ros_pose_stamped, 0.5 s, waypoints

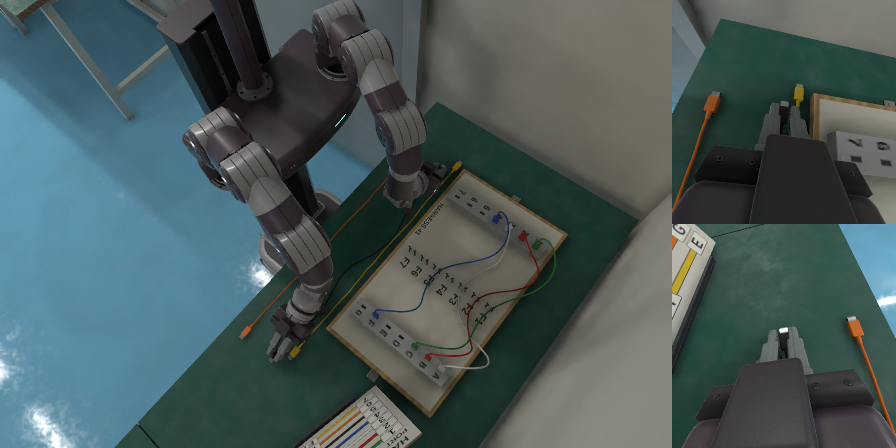R 339 -428 35, 0 -80 -60, -100 0 0, 15. L 340 240 37, 0 80 -59, 100 0 0, 15. Base. Camera 713 -429 1305, -35 26 -90, 75 66 -10
right_pose: {position: {x: 0.3387, y: -0.4278, z: 0.0352}, orientation: {x: 0.633, y: -0.633, z: 0.314, w: 0.316}}
right_gripper: {position: 0.0150}
left_pose: {position: {x: 0.3397, y: 0.2397, z: 0.0374}, orientation: {x: -0.631, y: -0.632, z: -0.318, w: 0.320}}
left_gripper: {position: 0.0154}
base: {forward: 0.0000, left: 0.0000, turn_left: 0.000}

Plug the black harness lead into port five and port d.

right_pose: {position: {x: 0.3547, y: -0.3674, z: 0.1481}, orientation: {x: 0.635, y: -0.632, z: 0.311, w: 0.318}}
right_gripper: {position: 0.0000}
left_pose: {position: {x: 0.3535, y: 0.2626, z: 0.1510}, orientation: {x: -0.631, y: -0.631, z: -0.317, w: 0.321}}
left_gripper: {position: 0.0000}
base: {forward: -0.0002, left: 0.0000, turn_left: 0.000}
